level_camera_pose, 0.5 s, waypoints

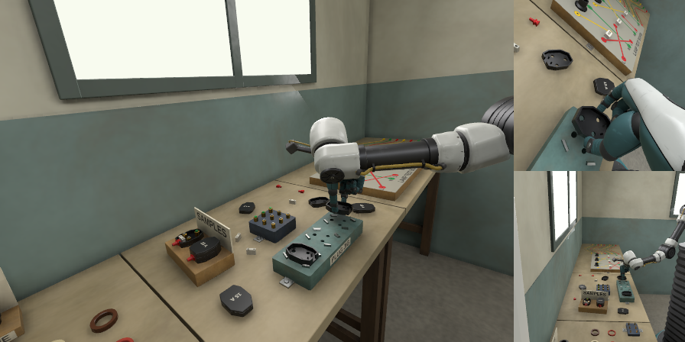R 194 298 600, 0 100 1, 63 -1 77, 27, tips 15 17 124, 15 75 125, 7 45 63, -10 43 56, -22 42 51. Base. Camera 375, -3 30 95, 100 9 0
R548575400500600501563499577027t500500500i500500500m500500500r500500500l500500500 B500500500

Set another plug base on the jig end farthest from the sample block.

R546578395500600500569500573012t502521496i503479495 B501500500
